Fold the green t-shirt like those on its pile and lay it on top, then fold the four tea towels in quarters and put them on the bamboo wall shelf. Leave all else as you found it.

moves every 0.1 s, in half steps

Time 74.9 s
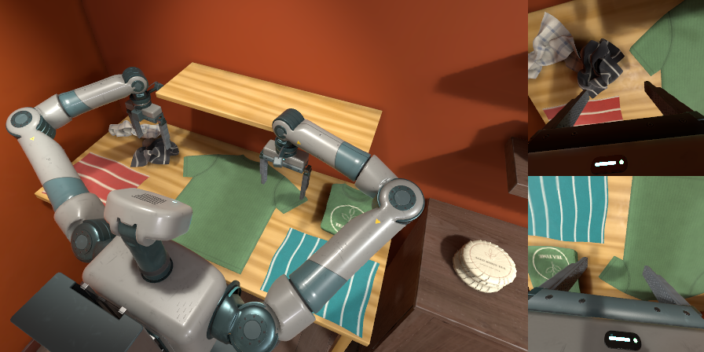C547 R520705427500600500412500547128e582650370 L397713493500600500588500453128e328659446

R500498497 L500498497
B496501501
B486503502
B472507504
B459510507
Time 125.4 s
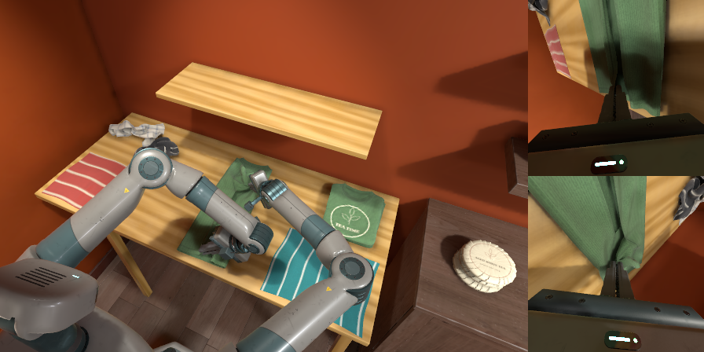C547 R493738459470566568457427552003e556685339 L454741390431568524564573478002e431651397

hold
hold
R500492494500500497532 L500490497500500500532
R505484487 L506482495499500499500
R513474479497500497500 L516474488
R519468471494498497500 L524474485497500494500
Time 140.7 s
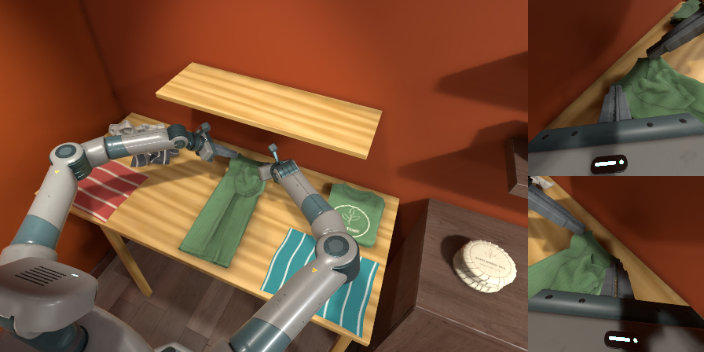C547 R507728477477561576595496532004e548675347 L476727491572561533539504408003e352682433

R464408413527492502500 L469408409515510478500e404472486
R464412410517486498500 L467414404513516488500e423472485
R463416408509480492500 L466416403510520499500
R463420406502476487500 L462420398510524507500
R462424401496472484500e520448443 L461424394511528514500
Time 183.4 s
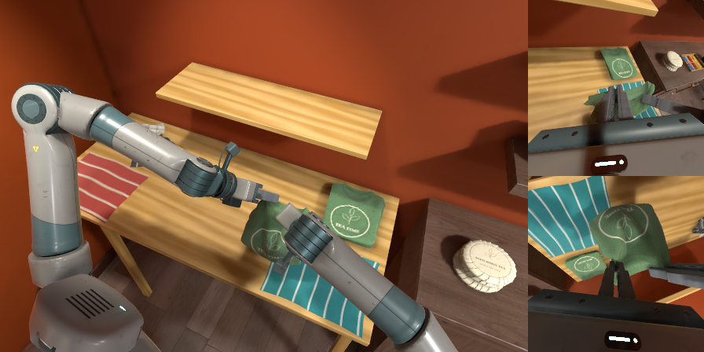C547 R528680375506578563428459557008e585658281 L512674393565568533571459443008e392602392

B524440531
B525438532
B525438533
B524440532
B522443530
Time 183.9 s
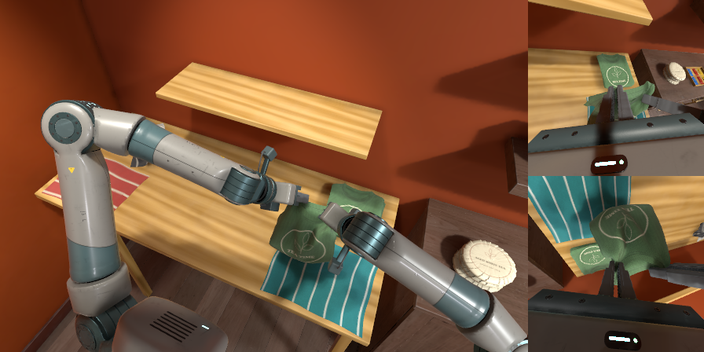C547 R550680377498578563422459548008e618658291 L532674393561568541578459452008e413602378

B520447527
R496498498500500500500 B518454524
R496498498 B515462520
B511472515
B507482509
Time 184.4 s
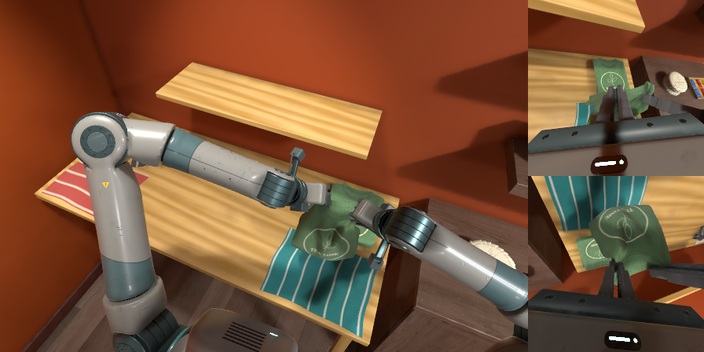C547 R567680381492578563418459540008e640658300 L548674395556568547582460460008e428602369

B503492504
hold
hold
hold
hold
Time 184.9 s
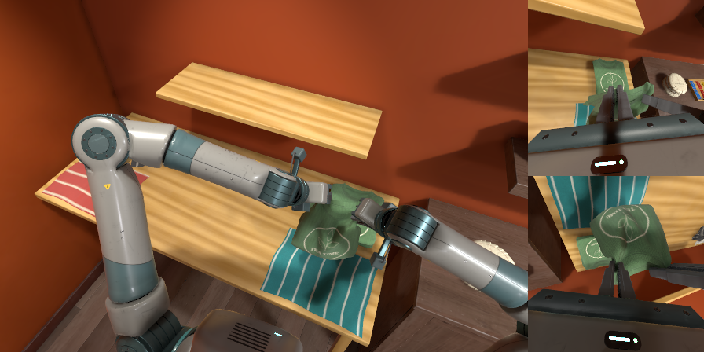C547 R567680381492578563418459540008e642658300 L548674395556568547582459460008e429602369

hold
hold
hold
hold
hold
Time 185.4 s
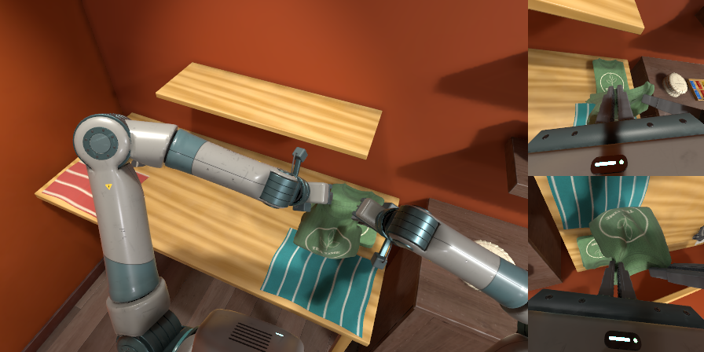C547 R568680381492578563418459540008e642659300 L549674395556568547582459460008e430602369

hold
hold
hold
hold
hold
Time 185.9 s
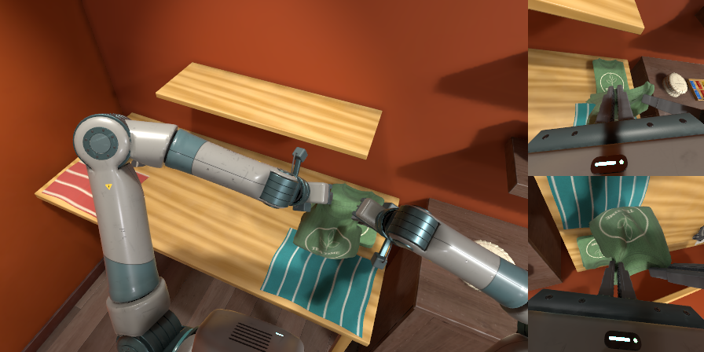C547 R568680381492578563418459540008e642658300 L549674395556568547582459460008e430602369

hold
hold
hold
hold
hold
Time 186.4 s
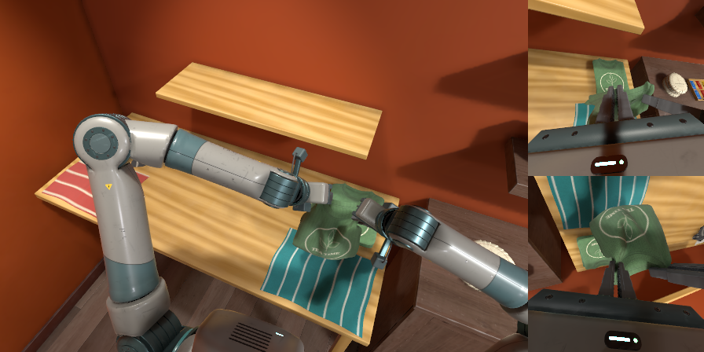C547 R568680381492578563418459540008e642658300 L549674395556568547582459460008e430602369

hold
hold
hold
hold
hold
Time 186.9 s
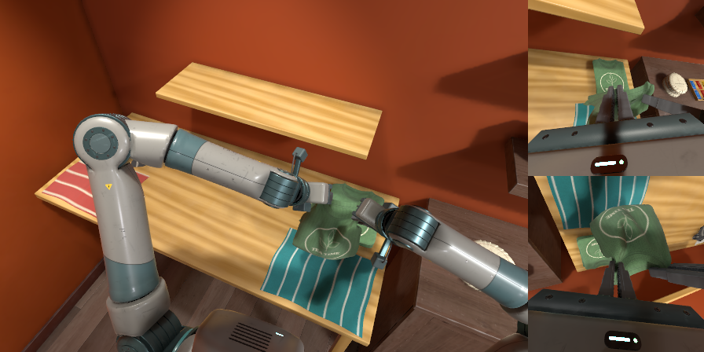C547 R568680381492578563418459540008e642658300 L549674395556568547582459460008e430602369

hold
hold
hold
B499499500
B492495502
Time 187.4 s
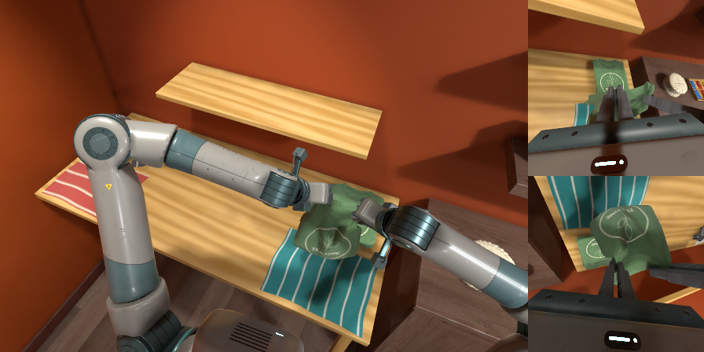C547 R568680381492578563418459540008e642658300 L549674395556568547582459460008e430602368

B480486504
B467477506
R500492486 B458472508
B455470508
B458470508
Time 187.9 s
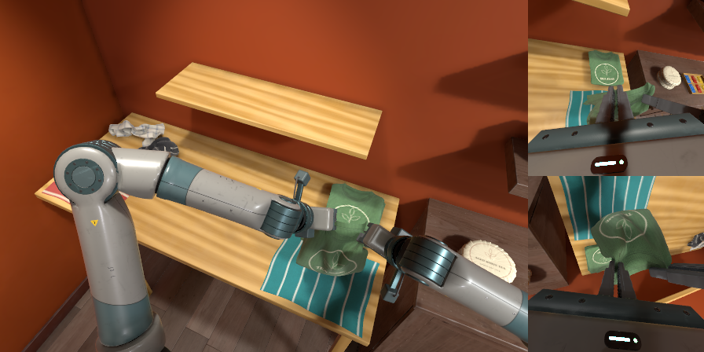C547 R568680364491577563417459538008e644658283 L548673377555568548583459462008e430602346

B464475507
B475483505
B488492502
hold
hold
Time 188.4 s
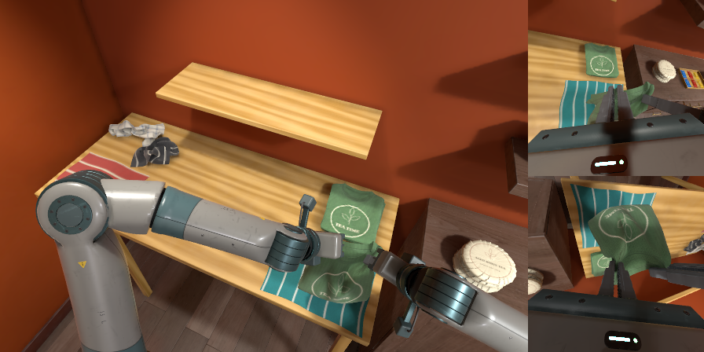C547 R569680349489577562416459536008e646659272 L549673362554568549584459463008e431603332

hold
hold
hold
hold
hold
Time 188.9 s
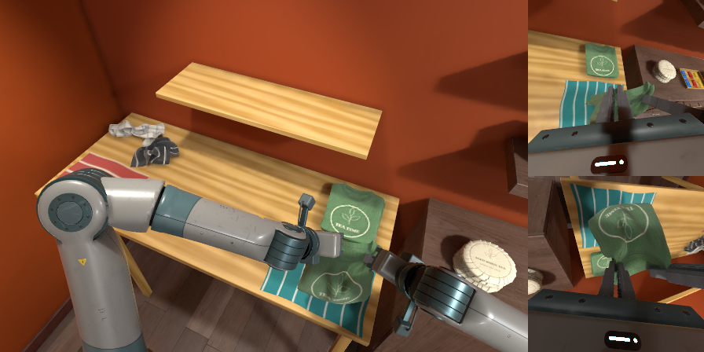C547 R569680349489577562416459536008e646658272 L549673362554568549584459463008e431602332

hold
hold
R497492497 L497492497
R497478497e500484500 L497480497e503484503
R497462497e500466500 L497462497e503466503
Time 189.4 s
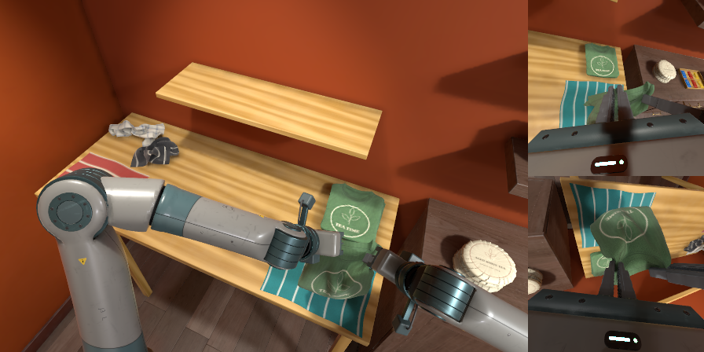C547 R569680350489578562416459537008e646658272 L549673362554568549584459464008e431602332

R499444499e500450500 L497444497e501452501
R500438497e499446501 L499436496e501448501
R500438497e499448501 L499438499e501448501
R497442497e500448503 L499442499e503450503
R499446499e500450503 L499446499e501450504
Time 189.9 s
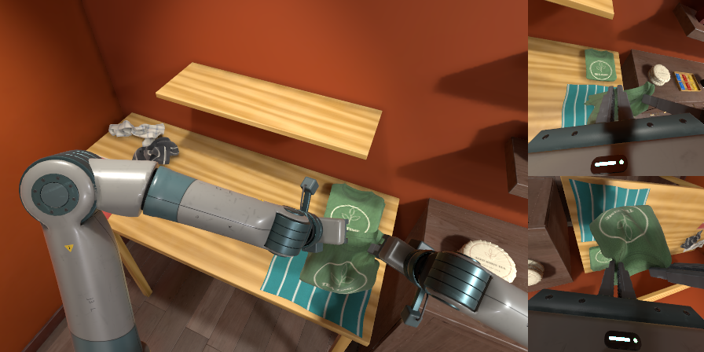C547 R569668350489578562416459537008e646646272 L549662362554568549584459464008e431591331

R499450499e501452501 L499450499e504450504
R499462499e503460500 L499462499e505452506
R497478497 L499478499
hold
hold
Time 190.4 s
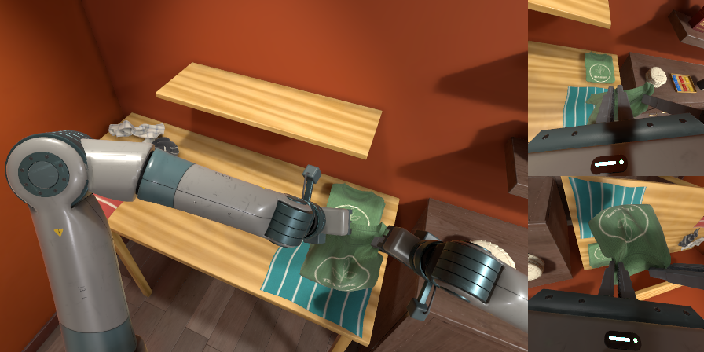C547 R569660349489578562416459537008e646638271 L549654362554568549584459463008e431582332

hold
hold
hold
hold
L497498497
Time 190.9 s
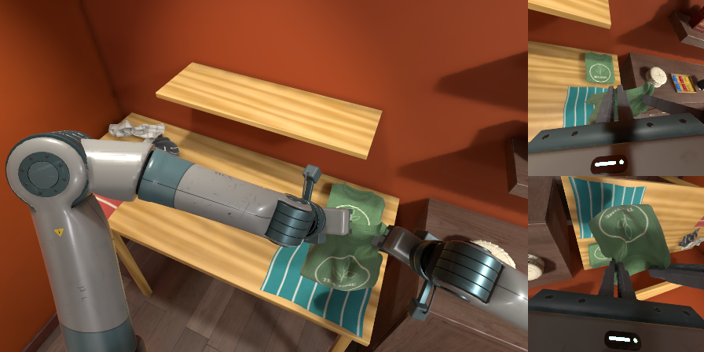C547 R569660350489578562416459537008e646638271 L549654362554568549584459464008e431582332

hold
R501500507 L500500506e501510516
R504504518501500499500 L504504518e502526537
R509512538504502499500 L509512538501500499500e507538551
R514520558506504497500 L512520560
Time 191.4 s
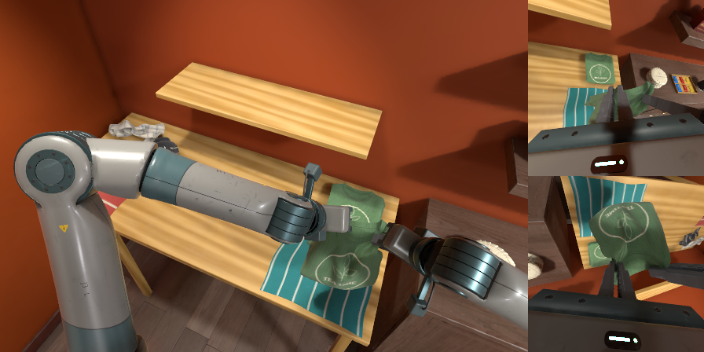C547 R570661352490577563416459536008e646639273 L550654365555568549584459463008e431585336

R519524573507504496500 L516526573504498499500
R520526577509504497500 L518528577506498497500
R520530577510504496500 L519530576506498497500
R523534574510506496500 L521532574506498497500e526534539
R525538573510506496500 L522536573506498497500e530534538
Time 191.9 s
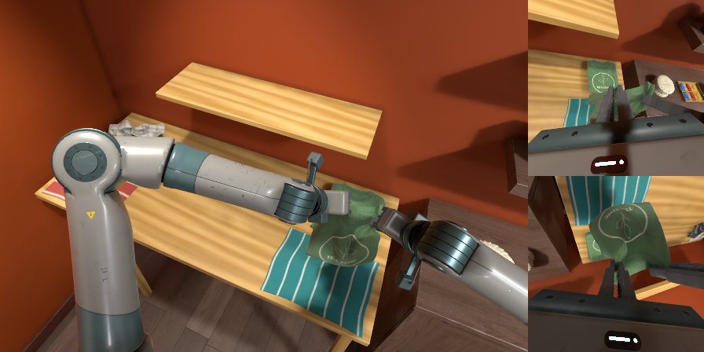C547 R574668369494574567417459537008e644646278 L554661382555566552584459463008e435593345

R526540569509504495500 L525542570e536536538
R526546566507504496500 L528546564504498499500e537540539
R527548563507504496500 L527548563504498499500e539542538
R525556556 L524554554e537544539
R521562546 L519562546e531548539
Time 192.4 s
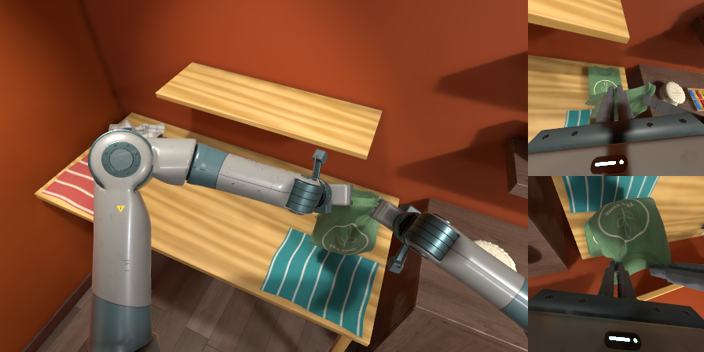C547 R580678384498571571417460538008e643654283 L560672396555564554584460463008e442601353

R513568526503500500500 L511570526500500497500e523550539
R503574503503498503500 L500576503497502497500e510552537
R495574483501498504500 L491578481494502497500e498550535
R487570468500498506500 L481576466492502497500e489550532
R483568461498498507500 L477574458492502497500e489548529
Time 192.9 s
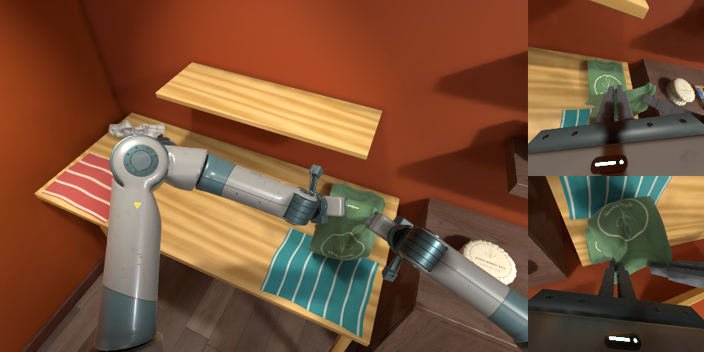C547 R581694385496570571417458537008e645664281 L560688397556565552583457463008e444611360

R483568458497498506500 L476572457493502498500
R483566456 L476572454
R480566453 L475570450
R477562450499500501500 L475566447
R477560447 L473562445e502546523
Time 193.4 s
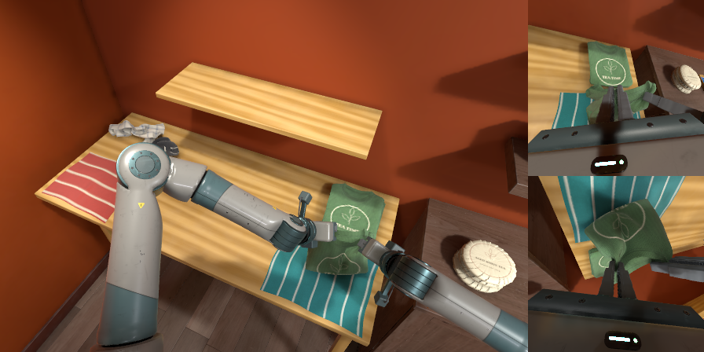C547 R577708376493571570418456536008e648673277 L555704387557566549582456464008e441622366

R477560447 L473562443e504544521
R476558446 L472562441e508546520
R476558446501500499500 L472562441e511552520
R476556446 L472560444e514552520
R476556446503502497500 L472560444
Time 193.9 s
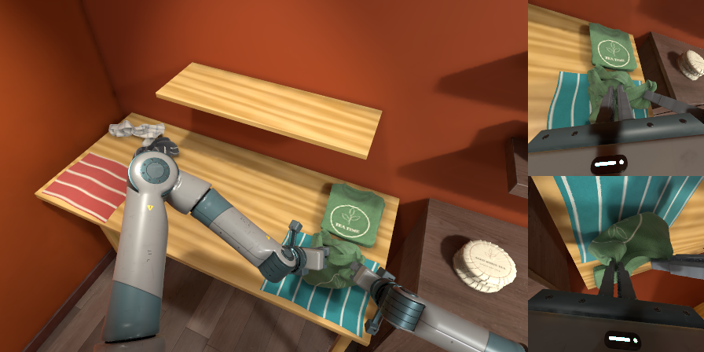C547 R572721365493570571418456536008e649682273 L550717375557565549582456463008e443632371

R476556446504504496500 L472560441e509578524
R475556447507504496500 L472560441e505590526
R476556446507504496500 L472560441
R477548450509504497500 L473554445
R481540457507504496500 L477544453e507578513
